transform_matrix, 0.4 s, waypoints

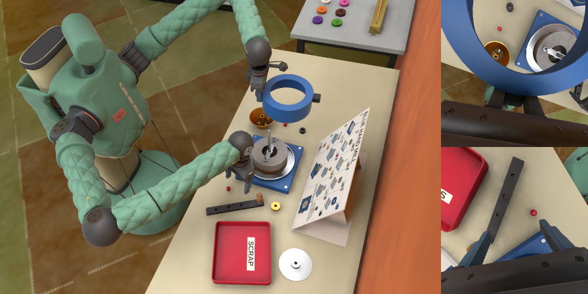R 763 -169 97, -7 -17 -98, -92 40 0, 88. L 751 126 265, -1 0 -100, 19 -98 0, 28. Base. Camera 1124 -788 1288, -33 50 -80, 91 40 -12
right matrix: -0.396 -0.915 -0.073 0.763 -0.900 0.403 -0.167 -0.169 0.183 -0.001 -0.983 0.097; gripper: 0.088
left matrix: 0.982 0.187 -0.009 0.751 0.187 -0.982 0.001 0.126 -0.009 -0.003 -1.000 0.265; gripper: 0.028
base: 0.000 0.000 0.000

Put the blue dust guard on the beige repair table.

right matrix: 0.024 -1.000 0.011 0.756 -0.948 -0.026 -0.319 -0.134 0.319 -0.003 -0.948 0.117; gripper: 0.110
left matrix: 0.917 0.398 0.008 0.773 0.398 -0.917 0.002 0.247 0.008 0.002 -1.000 0.177; gripper: 0.000
